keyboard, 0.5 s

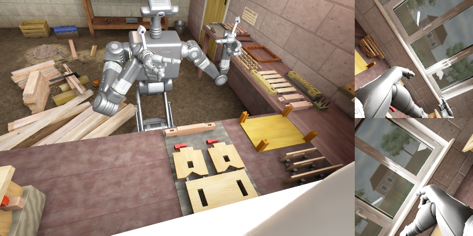R -1 315 529, 88 -14 -46, -47 -3 -88, 70, tips 15 -11 123, 15 104 124, 6 44 75, -10 40 66, -21 39 59. L 279 355 838, -72 -11 -68, -68 -8 73, 96, tips 15 11 123, 24 -103 125, 6 -105 125, -10 -40 67, -21 -39 61. Base. Camera 792, 6 73 68, 100 -8 0

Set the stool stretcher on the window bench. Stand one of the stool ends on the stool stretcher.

R> d10 f37 s5 i1 q12 j12 x15 thumb 0 4 1 index 0 -5 1 middle 0 0 -1 ring 0 1 0 L> a5 f39 s68 i4 e4 l7 x43 thumb 0 -20 0 index 0 21 0 middle 0 20 0
